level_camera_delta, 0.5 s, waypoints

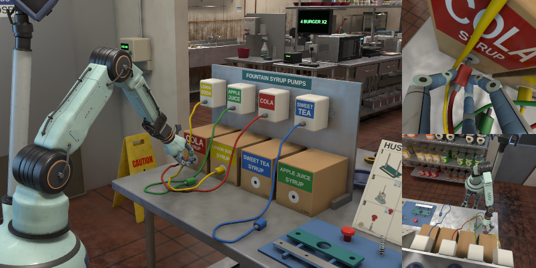R -58 598 1652, 48 78 41, 65 0 -76, 13, tips 0 -33 146, 5 2 146, -4 2 147. Camera 655, 0 28 96, 100 1 0

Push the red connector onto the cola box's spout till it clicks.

R518500516501500499522t500530486i464480463m538479462
